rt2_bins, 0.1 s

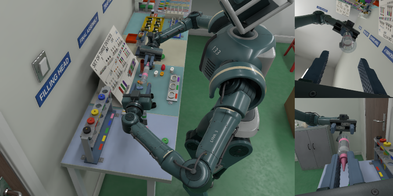R 400 -67 284, 0 100 -3, 99 0 11, 14. L 397 103 295, -2 -100 0, 99 -2 -16, 54. Base. Camera 244 899 991, 12 -72 -69, -99 -16 0

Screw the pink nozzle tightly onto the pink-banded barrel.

0 128 128 129 129 127 128 234 128 128 128 128 128 128 130 128 128 128
